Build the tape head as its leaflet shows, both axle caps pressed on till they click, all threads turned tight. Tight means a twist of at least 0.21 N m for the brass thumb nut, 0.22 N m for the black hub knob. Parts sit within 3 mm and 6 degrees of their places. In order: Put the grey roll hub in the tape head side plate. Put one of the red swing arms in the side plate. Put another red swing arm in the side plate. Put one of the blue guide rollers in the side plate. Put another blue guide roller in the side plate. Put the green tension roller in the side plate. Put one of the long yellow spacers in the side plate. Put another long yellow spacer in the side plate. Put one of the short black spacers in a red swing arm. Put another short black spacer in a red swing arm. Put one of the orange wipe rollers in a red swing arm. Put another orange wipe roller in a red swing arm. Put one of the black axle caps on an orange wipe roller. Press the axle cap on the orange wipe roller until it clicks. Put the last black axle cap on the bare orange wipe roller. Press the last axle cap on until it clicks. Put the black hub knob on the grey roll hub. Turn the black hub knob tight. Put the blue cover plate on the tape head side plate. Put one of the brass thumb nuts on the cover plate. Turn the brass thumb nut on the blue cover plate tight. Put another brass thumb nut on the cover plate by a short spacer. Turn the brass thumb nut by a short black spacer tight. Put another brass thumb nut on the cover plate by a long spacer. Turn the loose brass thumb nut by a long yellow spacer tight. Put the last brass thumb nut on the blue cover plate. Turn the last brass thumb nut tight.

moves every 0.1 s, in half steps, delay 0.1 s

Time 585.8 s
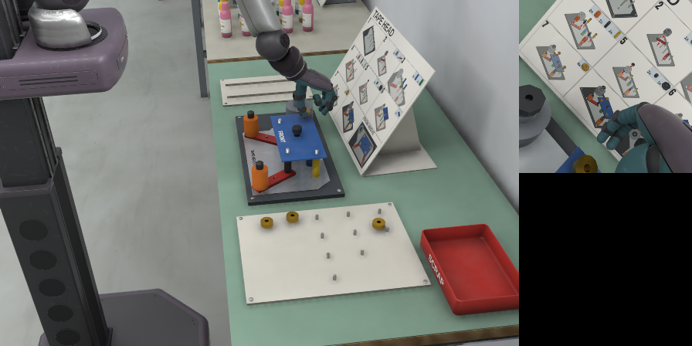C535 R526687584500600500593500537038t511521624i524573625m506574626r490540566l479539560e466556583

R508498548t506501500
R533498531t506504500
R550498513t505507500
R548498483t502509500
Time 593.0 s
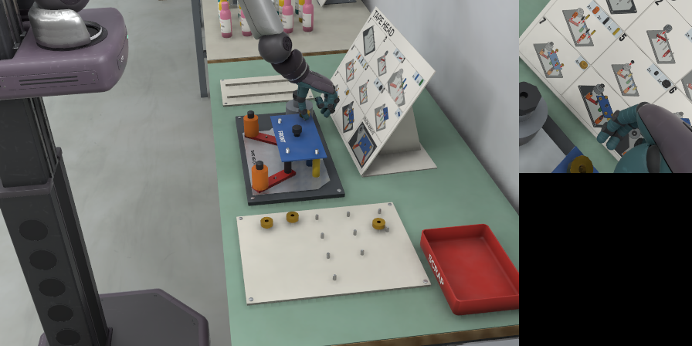C535 R528689583500600500593500536038t514520624i524573625m506574626r490540566l479539560e469557580

R469498540
R489498551t504500500
R503498549t506502500
R495498527t506506500
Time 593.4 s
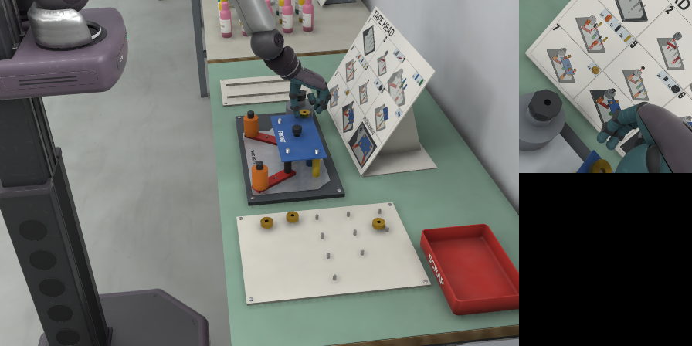C535 R524689589500600500593500537044t512514625i524573625m506574626r490540566l479539560e465557585

R474498497t504508500
R468498467t501504500e490498510
R477498454500494500500t499500500
R491500461500464500500
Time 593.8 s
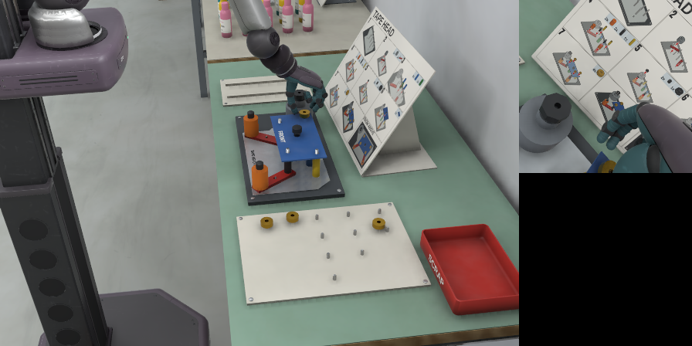C535 R521688589500600500593500537037t517522625i524573625m506574626r490540566l479539560e463556587

R497500476500430500500t498498500e569488394
R499498488500420500500t499499500e571488381
R500496496501444498500
R501496498503472499500
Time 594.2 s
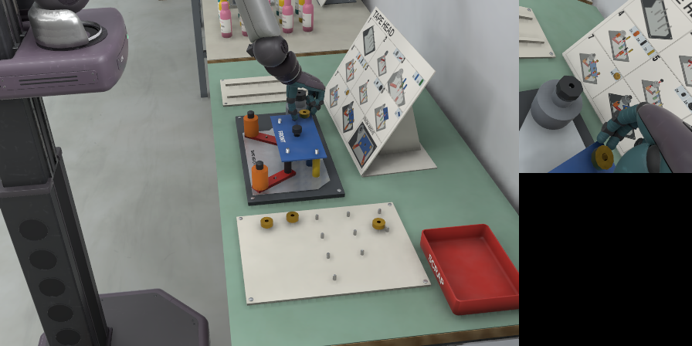C535 R521689585500600499575500566038t515520625i524573625m506574626r490540566l479539560e471555575

R497498501502492501500
R498498499
hold
Rt500505500i500496501m500495500
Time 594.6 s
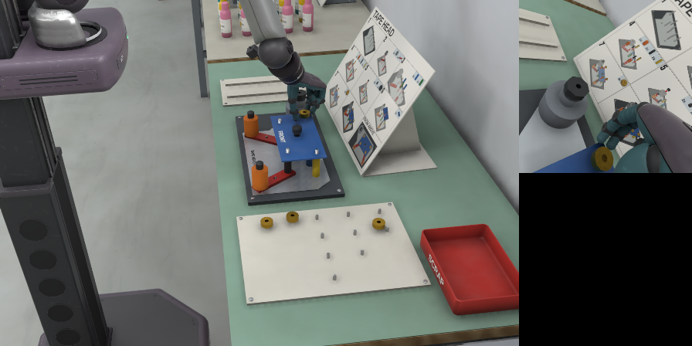C535 R521689585500600500571500571038t515520625i524573625m506574626r490540566l479539560e474555570

Rt500512500i500489501m500487500
Rt500512500i500488500m500487500
Rt500505499i500495499m500497499
Rt500510497i499496498m499496497r500500498l500500499
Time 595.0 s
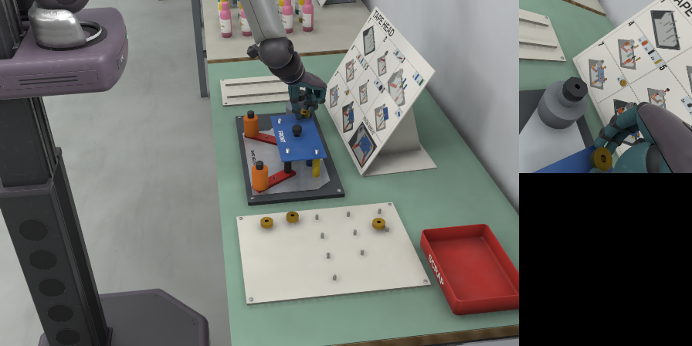C535 R521688586500600500571500571022t515528625i524564626m507565627r490540566l479539560e474555569

Rt502522491i498491496m499490494r500500497l501500497
R496498498500504500500t503526489i498488495m499487493
R498498499500534500500t501519493i498491497m500490496r500500497l501501497e468508564
R498498499500572500500m500490496r500500497l501500497e431514620
R500496500499606497500t501517494r500500497l500500498
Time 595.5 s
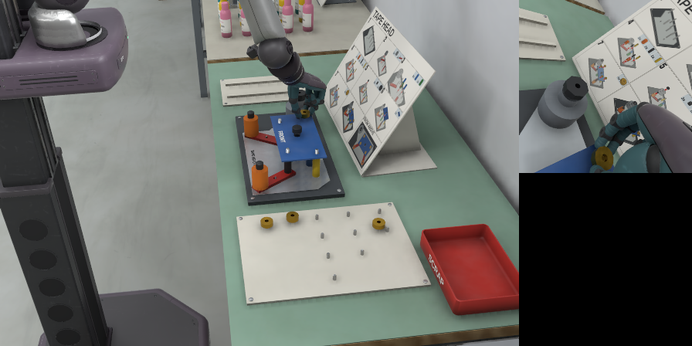C535 R521689585499600500574500568018t516532623i524564625m506566625r490540563l479539557e473555572

R501496498499624497500t502520492i498490497m500488495r500500497l500500498
R501496494499630497500t504524491i498489497m499486495r500500497l500500498
R499496493500632500500t505527489i498488496m499485494l500501498
R499496493500632500500t505528488r500501498l500501498
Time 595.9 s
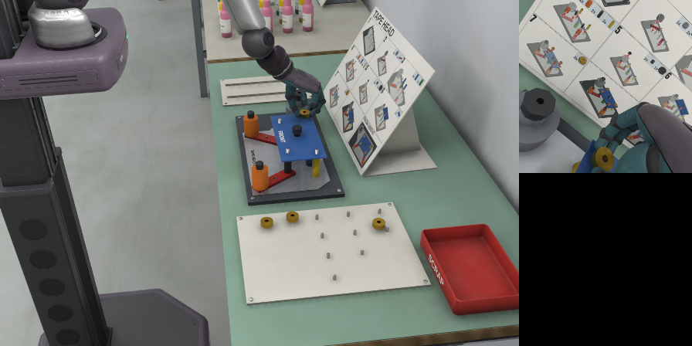C535 R521689586500600500600500509018t514531623i523563625m507566625r490540560l479539554e457559596

R497496494500632500500m499485493r500501498e370614602
R494496494498602499500t507528488l500501499
R493496492496562498500
Rt510527489m499482492r499501499l500501499
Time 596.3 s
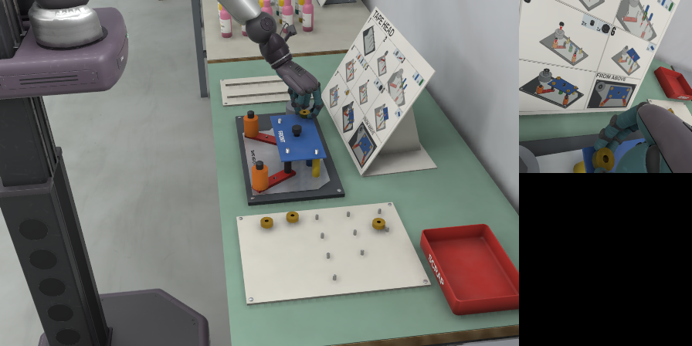C535 R521689587500600502581501441017t510532623i524561624m506568625r490541557l479541552e436574613

R494496490
hold
R494496490499502502500t512526489r500502499
hold
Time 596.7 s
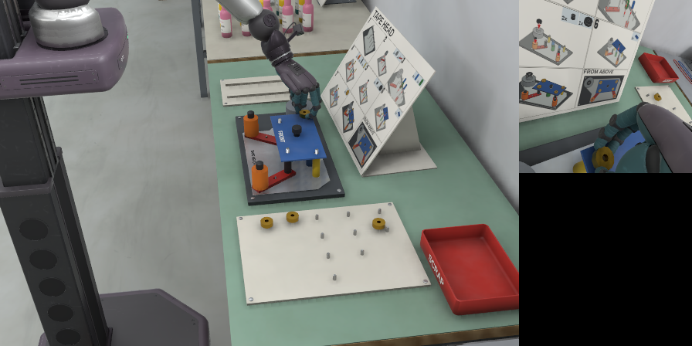C535 R521689587501600500574500433017t510533623i524562624m505567625r490542556l478542551e433578615

hold
R495498488499536502500
R494498490499566502500t512526489i497488495
R494498490499566502500
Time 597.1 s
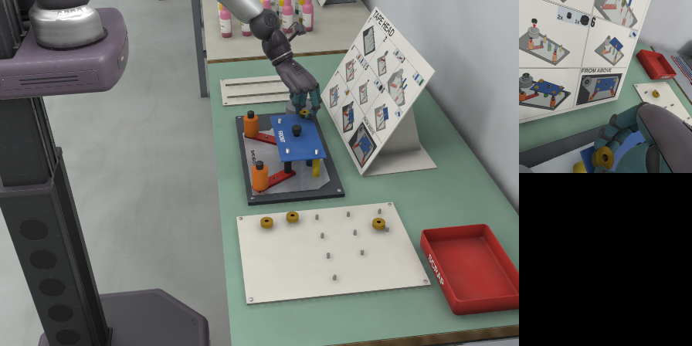C535 R521689586501600501568500427017t511533623i525562625m505567625r490543556l478542551e433578615

hold
Rt513526489
hold
Rt515526488
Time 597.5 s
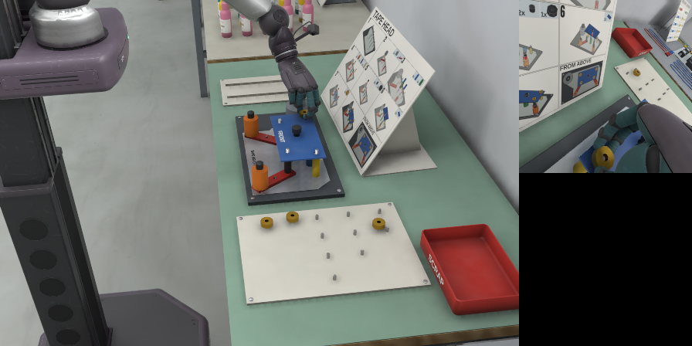C535 R521689587501600501550500413017t511533623i525562624m505567625r490543556l478542551e433584615

hold
R492498489499522502500
R492498489499556502500
R494498490499568502500t514526489i495486495m500482492
R494498490498552504500
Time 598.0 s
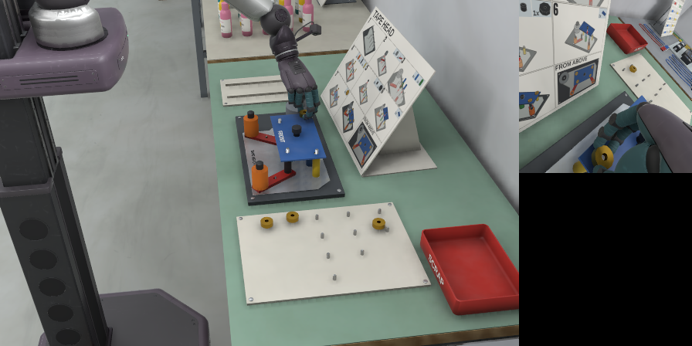C535 R521689587501600501541501409017t513533623i526563624m505567625r490543556l478542551e434585615

R488498489498526504500t504524490i496484495m500478491
Rt492516493i498488496m500482493
Rt491507497i499488496m499487495
Rt490508497i498487495m499487495
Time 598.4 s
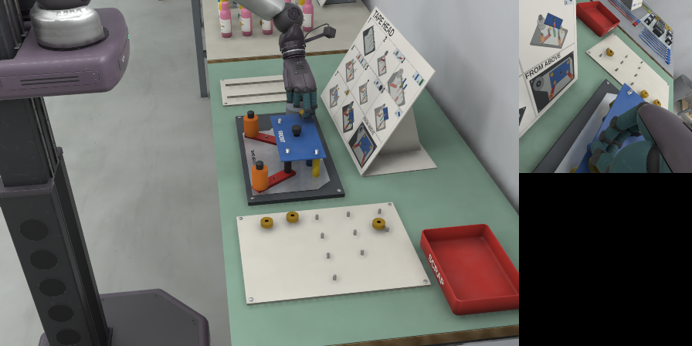C535 R522688584501600500520500402000t529553615i523558624m506560623r490543556l478542551e438588613

Rt493506498i498488496m499488495
R491500504t492496503i499495499m500495498r500499502l500499501
R493500505t491474508i501511501m500510501r500498506l501498505
Rt489464508i501521501m500518501r500499506l501498508
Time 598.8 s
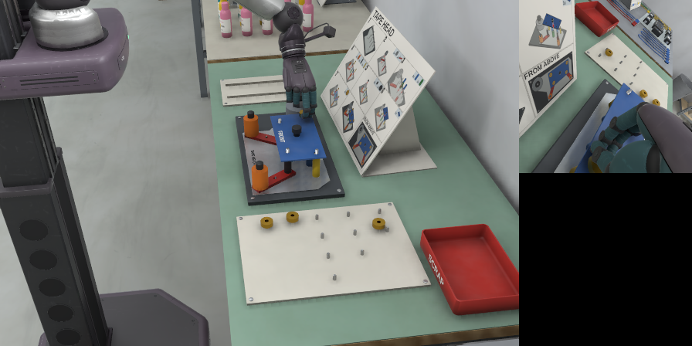C535 R522688585501600500519500402000t529553616i523559625m506561624r490542557l478541551e438588613

R493498505t489462509r500498508
R492486498501492503500t487457506i500513500m500514500r500499505
R495466484499482502500t485468500m500506500r500499503l500500502
R495454450500470500500t494491499r500500501
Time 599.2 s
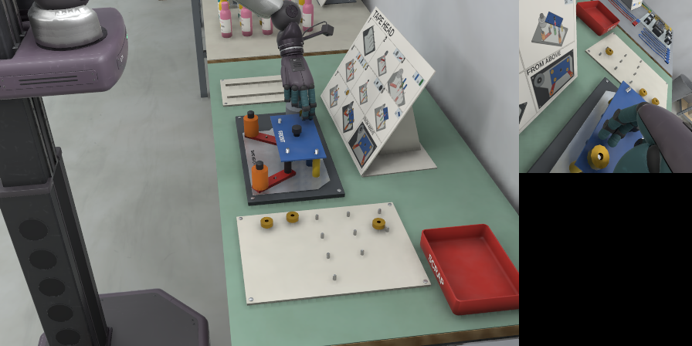C535 R521687586500600500521500402053t518512625i524580625m506580625r490540565l479539559e438587614

R488460416500462500500t499503500
R483472384500458500500t502508501
R481482367500456500500t502505501
R480492355498456499500t501503500
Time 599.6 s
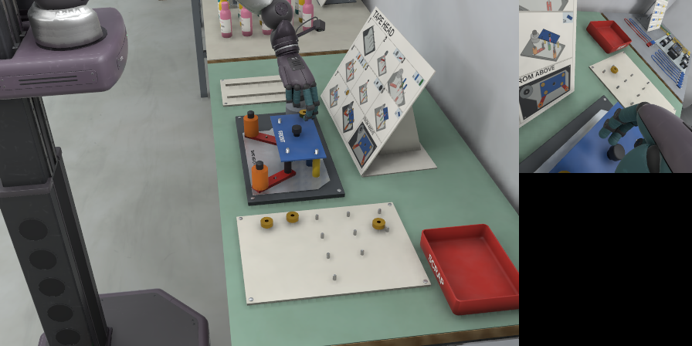C535 R519681572500600501542501409056t514510624i523581625m506581625r490540566l479539560e436577614

R479500354498456499500
R477508353498456499500
R477512353500454500500
R479516354501454498500
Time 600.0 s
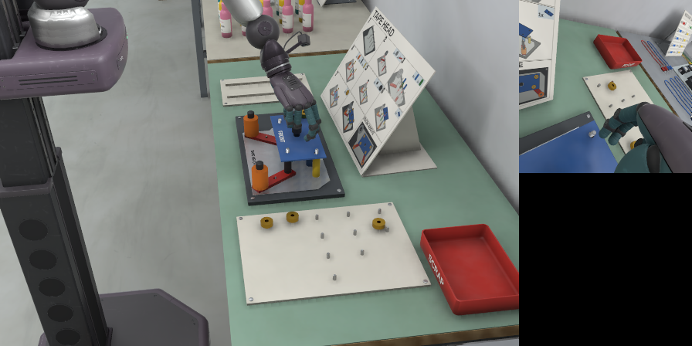C535 R516681548499600500564500423054t515512624i523581625m506581625r490540566l479539560e447565605

R479520357501454498500
R480528360501456498500e620482333
R480536364501456498500
R480548373501456498500
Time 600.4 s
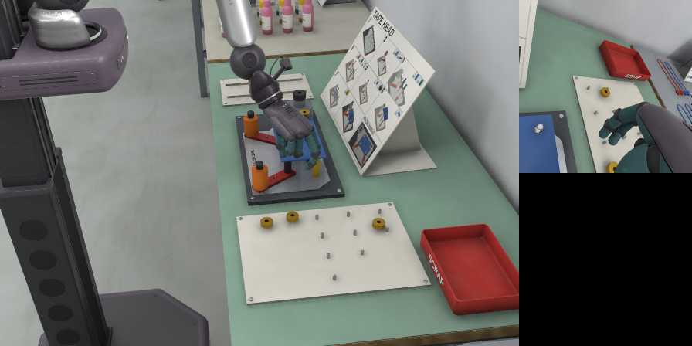C535 R513685524500600499582500443054t515512624i523581625m506581625r490540566l479539560e469556579

R481558388501456498500
R486566417501462498500
R489568449502468501500
R494556478
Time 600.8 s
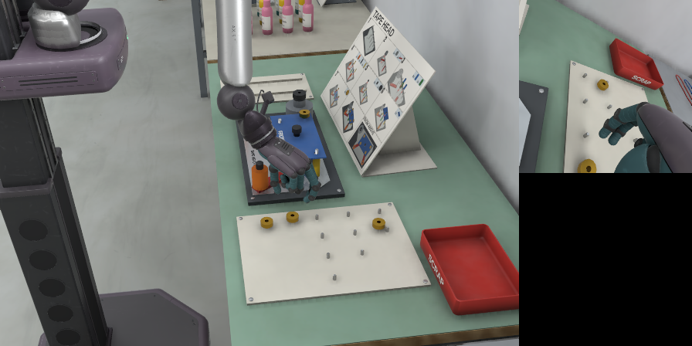C535 R510695506500600500593500464054t515512624i523581625m506581625r490540566l479539560e483564555

R498538492
R498518499501498498500
hold
hold
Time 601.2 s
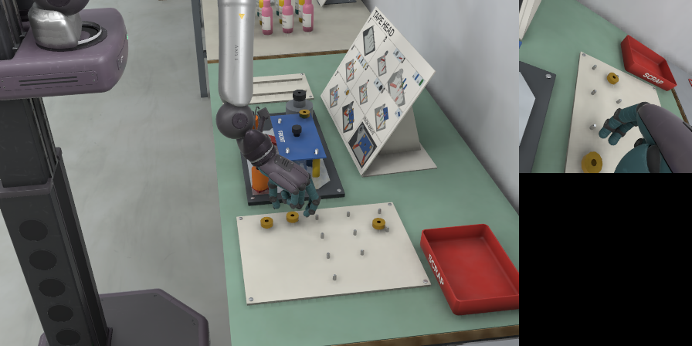C535 R510702505500600500595500470054t515512624i523581625m506581625r490540566l479539560e486572549

hold
R497512496t500506500i500494500m500494500
R497524496t500512500i500488500m500488500
R496530498t500512500i500488500m500488500e504538505
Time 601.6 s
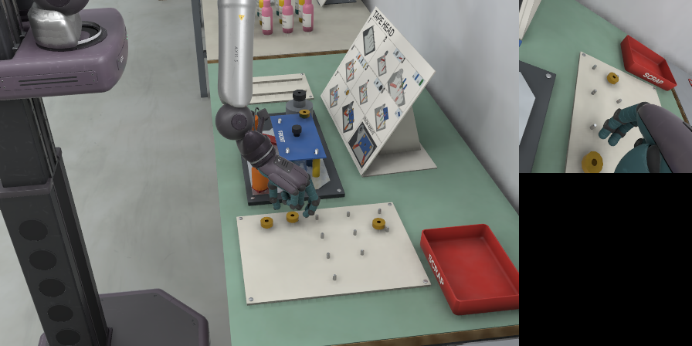C535 R510702505500600500595500470048t515515624i523578625m506578625r490540566l479539560e486573549

R498526499t500510500i500488500m500488500
R498518499t500509500i500495500m500495500
R498510499t500502500i500495500m500495500
Ri500497500
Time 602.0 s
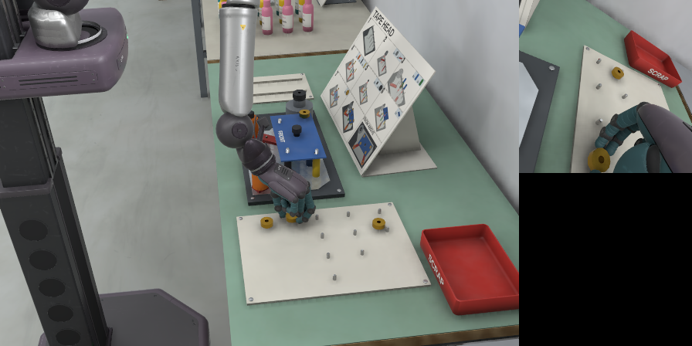C535 R510707505500600500595500470023t515528624i524566626m506566625r490540566l479539560e487578550

R498502499t500505499i500496499m500496499r500500499l500500499
Rt501514496i499494498m500494497r500500497l500500497
R498500499500498500500t502520494i499492497m500492496l501500497
R498492499500490500500t501517495m500493497r500500497
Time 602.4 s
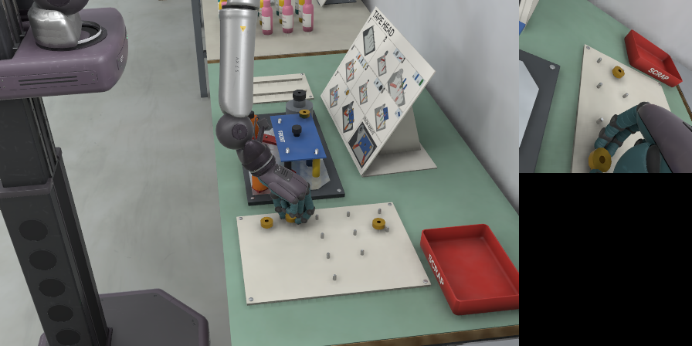C535 R510707505500600500595500470020t515528624i524563625m506563625r490540564l478539558e487578550

R498482499500482500500t501517495i499491498m500491497r500500497l501501498
R498468504500468500500l501501498
R497458510500460500500r500500497l500500498
R496450525500452500500t501516495i498492497m500492497r500500497l500500498
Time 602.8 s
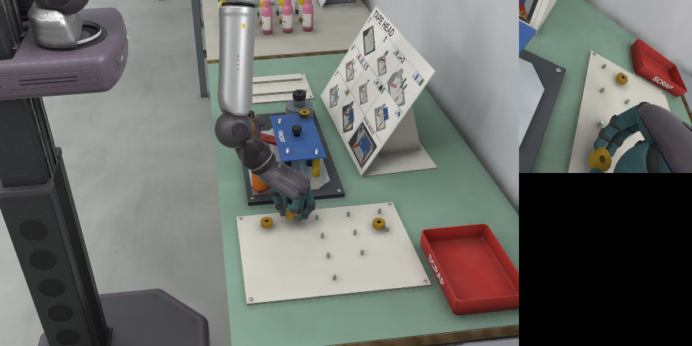C535 R509704505500600500598500482019t515529624i524563625m506563625r490540561l479540555e487577548

R494444540500450500500t501514496i498493498m500493497l500500498
R494446554500450500500t501513497i499494498m500494498r500501498l500501498
R494450562500450500500t501512497r500501498l500501498e486458526
R493456567500450500500i499494498e485464528
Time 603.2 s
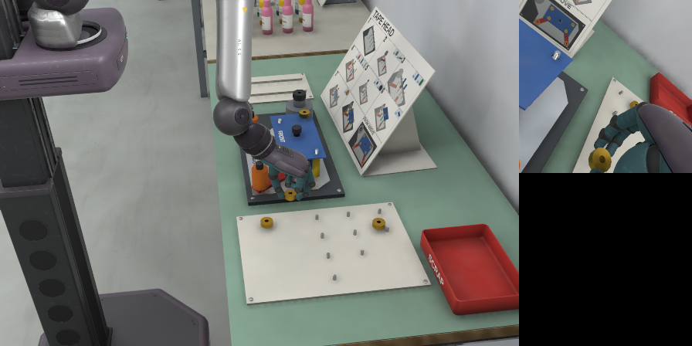C535 R509695512500600500599500510020t515528624i524563625m506563625r490541558l479541553e485569548

R495460568500450500500t501511497i499495498r499501499l500501499e484468534
R493464571502450501500i499495499m500495498
R495468572502450501500t501510497r499502499
R494470574502450501500t501511497
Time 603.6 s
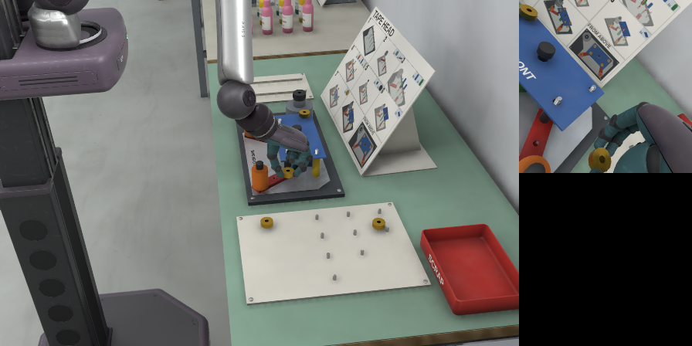C535 R508689524500600499592500539020t515528624i524563625m507564625r490542557l478542551e483563554

R494472574500450500500
R494474574500452500500
R493476576500452500500e480482537
R493478576502450501500e481488540
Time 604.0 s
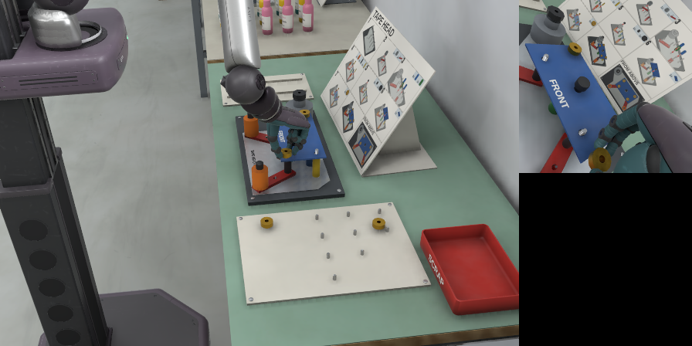C535 R508685536500600499577500563020t515528624i524563626m507564625r490543556l478542551e480558559

R495480577502450501500e481486535
R493482576502450501500t502510498e481488535
R495482577500450500500
R492484578500450500500
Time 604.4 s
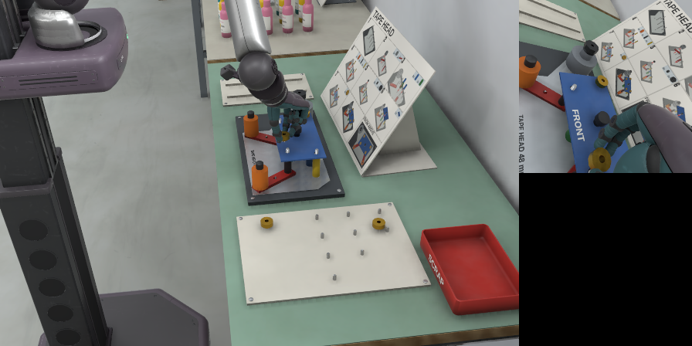C535 R507681549500600500556500583020t516528624i524563626m507564625r490543556l478542551e476555565

R492486578500450500500
R492488578502452501500t500509497i499495498
R494490579502450501500t500509498
R494492579502450501500m499496499
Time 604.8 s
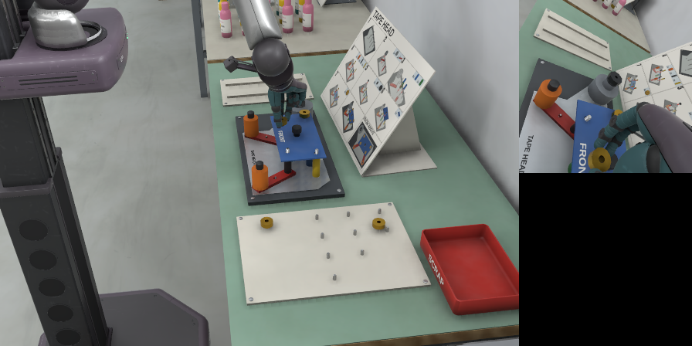C535 R506679563500600500529500596020t516528624i524563625m507563625r490543556l478542551e473554572

R493496576500450500500t501511497m499495498
R494506570500452500500t501513497i499495499
R494514558500452500500i499494499m500494498
R495524538502458501500t501513497
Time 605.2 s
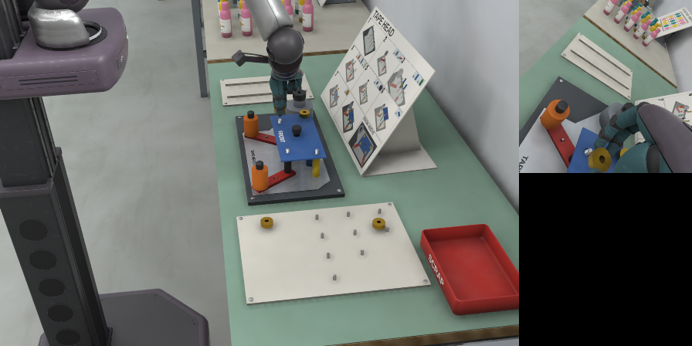C535 R505679576500600499501501600020t516529624i524563625m506563625r490543556l478542551e470555577

R497528519503466499500t501512497i498493498e508542515
R498524504503480499500t501511497e510536507
R499516497t501509498i499494498m500495498e503520506
R499506497500498500500t500508498i499495498e503508499
